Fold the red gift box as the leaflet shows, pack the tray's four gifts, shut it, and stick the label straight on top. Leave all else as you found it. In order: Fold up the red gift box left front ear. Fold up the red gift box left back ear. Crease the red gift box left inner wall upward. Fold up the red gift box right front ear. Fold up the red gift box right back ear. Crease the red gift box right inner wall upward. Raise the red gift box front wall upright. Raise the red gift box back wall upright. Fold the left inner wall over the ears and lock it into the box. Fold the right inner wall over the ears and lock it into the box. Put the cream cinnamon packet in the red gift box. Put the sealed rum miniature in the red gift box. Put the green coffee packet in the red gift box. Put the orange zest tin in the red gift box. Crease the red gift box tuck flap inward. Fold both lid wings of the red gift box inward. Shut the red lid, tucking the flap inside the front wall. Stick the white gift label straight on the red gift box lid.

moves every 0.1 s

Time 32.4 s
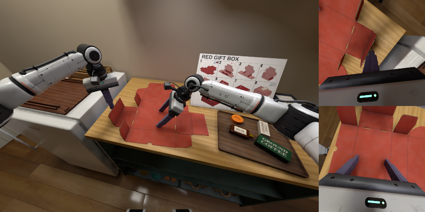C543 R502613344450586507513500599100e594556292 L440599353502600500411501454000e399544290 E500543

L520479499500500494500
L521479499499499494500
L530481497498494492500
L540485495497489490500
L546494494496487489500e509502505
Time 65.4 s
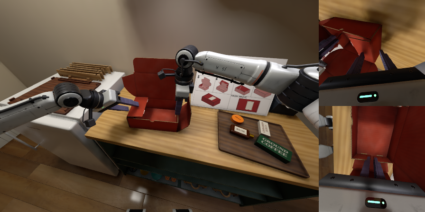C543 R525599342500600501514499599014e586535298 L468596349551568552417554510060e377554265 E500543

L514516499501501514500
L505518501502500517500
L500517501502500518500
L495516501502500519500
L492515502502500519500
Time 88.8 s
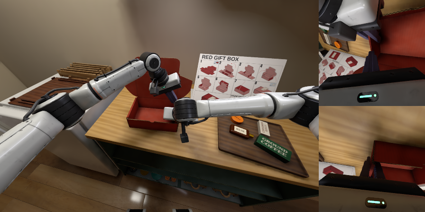C543 R525610342507581558401499512014e594544295 L526595351548587510413547512000e435553302 E500543

L494534501
hold
R503505502
hold
L494535500
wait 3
R501500502499500500505
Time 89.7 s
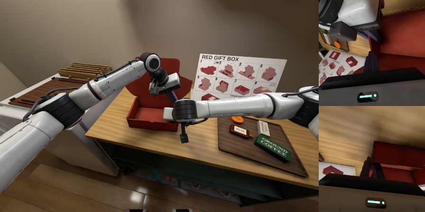C543 R525610342507581558401500512014e594544295 L526595351548587510413547513000e435553302 E500543

R500494501498500500500
R500479495497501500500
R499465488495500500500
R499460485494500500500
R499463486494500500500
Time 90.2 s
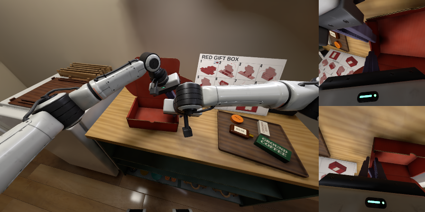C543 R524596337507584553401500512019e595537295 L526595351548587510413547513000e435553302 E500543

R499479492495500500500
R500495500
R500502503
hold
hold
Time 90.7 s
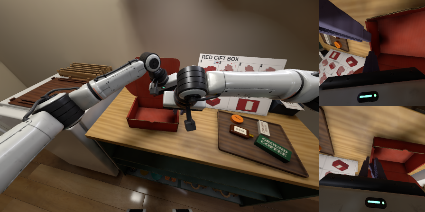C543 R524590334507586550401501512019e594533295 L526595351548587510413547513000e435553302 E500543

hold
R501504504
R501505505
R502505506
hold
hold
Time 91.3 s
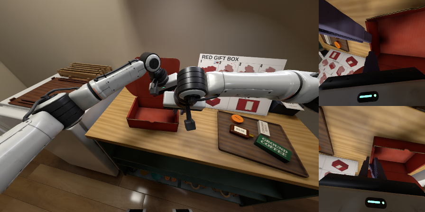C543 R524591335507587550401500512019e595534295 L526595351548587510413547513000e435553302 E500543

hold
R500503503500500501481
R500504503
R501506502
R501508502
R500511503
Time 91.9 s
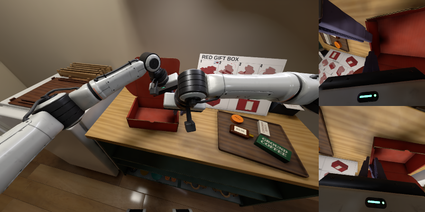C543 R524592335506586550401500512019e595534295 L526595351548587510413547513000e435553302 E500543

R500512503
R500512503
R502515502
R502518502
R502520502
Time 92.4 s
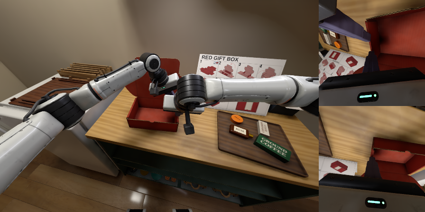C543 R524594336506585552401499513000e595536295 L526595352548587510413547513000e435554302 E500543

R502521502497500499500
hold
hold
R502514502496500500517
R502508502
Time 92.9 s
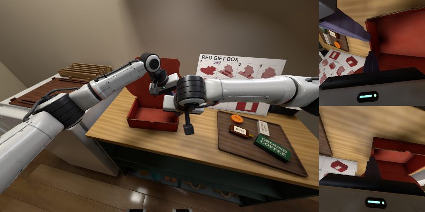C543 R524594336506585552401499513000e595536295 L526595352548587510413547513000e435554302 E500543

R502504502
R502504504 L494533500
R502517510501500499500 L495525500
R501532517504500499500 L497515500
R502536519505500499500 L497505500
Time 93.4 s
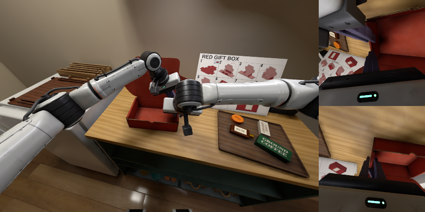C543 R524600338507585553401500513017e594538295 L526595350546588509412545512000e436552301 E500543

R502533518505500500500 L497496500
R502521511504500500500 L498494500
L499494500
L498497500
hold
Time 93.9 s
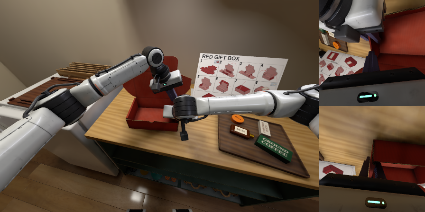C544 R525609343507582557401500513017e594543294 L525593350543590509410542511000e437550301 E500543

hold
L499501500
hold
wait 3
R500500498
R500500497
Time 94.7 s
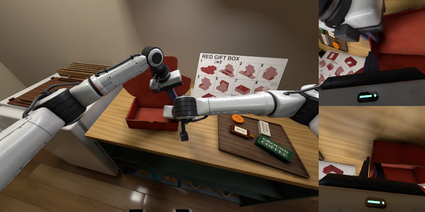C544 R525609342507582557401500513017e594543294 L525593350543590509410542511000e437550301 E500543

hold
R500500500
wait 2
R500500500500500500489 L500503500
R500499500 L500505500e499500500
L500505500e499499500
